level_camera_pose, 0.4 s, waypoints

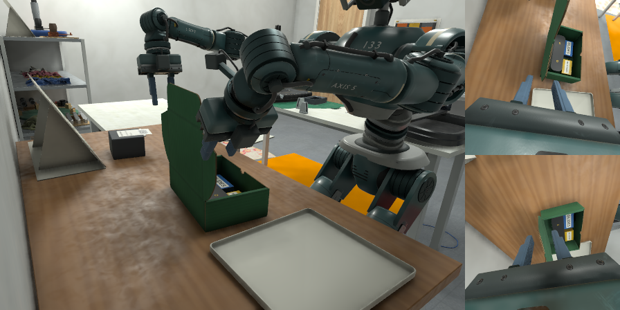R -185 159 865, 12 97 -23, 89 0 46, 37. L -18 181 523, -30 76 58, 88 -1 47, 39. Base. Camera 399, 1 34 94, 100 -3 0
R454540466512597477589500546037 L495545381470576558588499547039 B500500500

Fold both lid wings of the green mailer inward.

R454541466512597477589500546037 L495546381470576558588499547039
